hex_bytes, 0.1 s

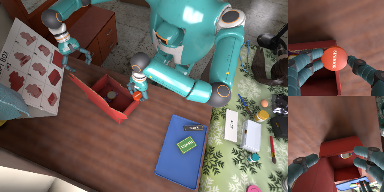R -273 646 541, 29 93 -23, 73 -6 68, 60, tips 0 -39 138, 12 38 139, -12 38 139. L 13 681 406, -1 100 0, 68 1 -73, 40, tips 0 28 145, 12 -30 146, -12 -30 146. Base. Camera 796, 5 86 51, 100 -6 0

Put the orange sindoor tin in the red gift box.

8008008008008008008658008008008008008008008008007936F67FE7F58147B4CB8800800800800800800800800800800800800
